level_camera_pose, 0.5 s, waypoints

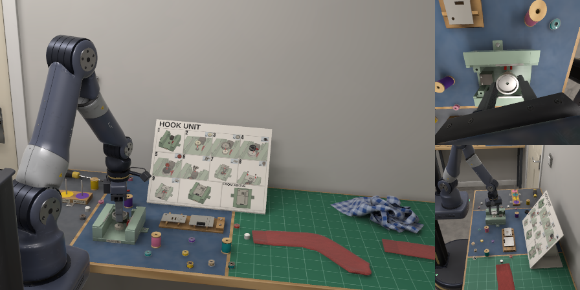R -261 747 1312, 0 100 0, 18 0 -98, 45. Base. Camera 814, 2 36 93, 100 -6 0
R435687578500600500518500402045 B500500500

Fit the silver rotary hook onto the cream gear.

R435689578500600500518500402036
